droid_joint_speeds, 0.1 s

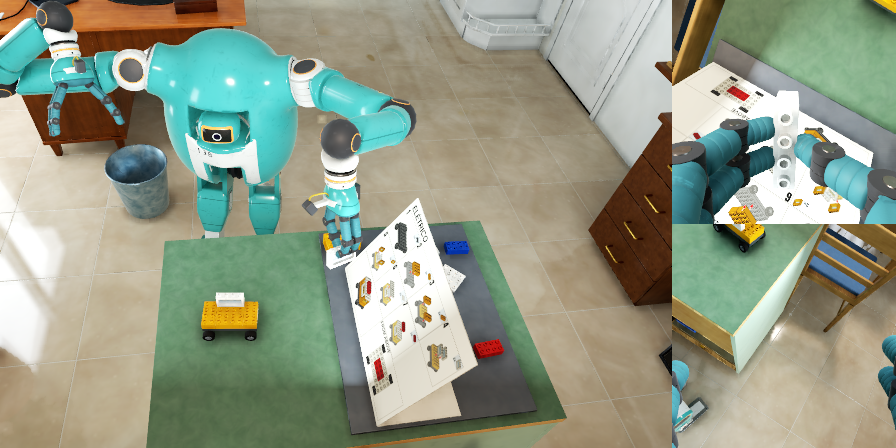R joints 45 84 32 141 -68 101 -69, 306 -260 1193, 57 29 -77, 68 -69 25, 126, tips 0 -75 146, 12 74 147, -12 74 147. L joints 99 70 -55 79 -97 102 -116, 580 343 1158, 30 9 -95, -78 -54 -30, 9, tips 0 14 144, 12 -12 146, -12 -12 147. Torso joints 468. Base. Camera 1227 301 1964, -66 3 -75, -4 100 8

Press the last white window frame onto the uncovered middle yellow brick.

[0.00, 0.00, 0.00, 0.00, 0.00, 0.00, 0.00, 0.00, 0.000, 0.000, 0.000, 0.000, 0.000, 0.000, 0.000, 0.000, 0.000, 0.09, -0.62, -0.17, -0.42, 0.02, 0.10, -0.34, 1.00, 0.000, 0.000, 0.000, 0.000, 0.000, 0.000, 0.000, 0.000, 0.000, 0.000, 0.000, 0.000, 0.00]
